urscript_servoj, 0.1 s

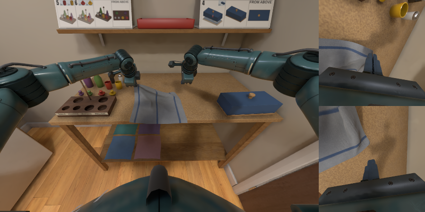R joints 102 23 -105 68 80 -62 -39, 679 -141 164, 53 0 -85, 85 -1 53, 0. L joints 94 26 -94 72 70 -67 141, 671 143 152, 53 0 -85, 85 0 53, 2. Torso joints 295. Base. Head 0 41. Camera 113 0 471, 75 0 -66, 0 -100 0
servoj([1.7792, 0.3938, -1.8413, 1.1847, 1.4015, -1.0889, -0.6836]) # right
rq_move(255) # right
servoj([1.6490, 0.4476, -1.6456, 1.2540, 1.2224, -1.1742, 2.4642]) # left
rq_move(251) # left
set_torso([0.295])
set_base([0.000, 0.000, 0.0000])
set_head([-0.0014, 0.7205])

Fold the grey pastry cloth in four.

servoj([1.7817, 0.3958, -1.8380, 1.1882, 1.4059, -1.0969, -0.6852]) # right
servoj([1.6500, 0.4507, -1.6426, 1.2609, 1.2275, -1.1836, 2.4642]) # left
rq_move(255) # left
set_head([0.0007, 0.7198])
